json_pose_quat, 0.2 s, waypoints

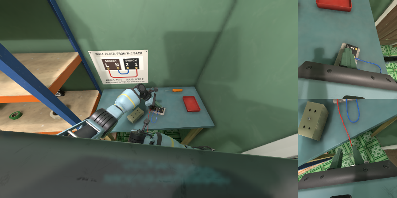R 326 59 833, 52 -7 -85, -12 -99 1, 30. L 536 -32 844, -5 -71 -70, -100 7 0, 0. Base. Head 5 49. Camera 84 8 1441, 65 6 -75, 9 -100 0
{"right": {"position": [0.326, 0.059, 0.833], "rotation": [0.020, 0.960, -0.056, 0.273], "gripper": 0.030}, "left": {"position": [0.536, -0.032, 0.844], "rotation": [0.286, 0.628, -0.674, 0.264], "gripper": 0.000}, "base": [0.000, 0.000, 0.000], "head": [0.094, 0.856]}

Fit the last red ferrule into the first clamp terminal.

{"right": {"position": [0.298, 0.061, 0.802], "rotation": [0.018, 0.967, -0.052, 0.248]}, "left": {"position": [0.533, -0.031, 0.835], "rotation": [0.285, 0.630, -0.674, 0.260]}}
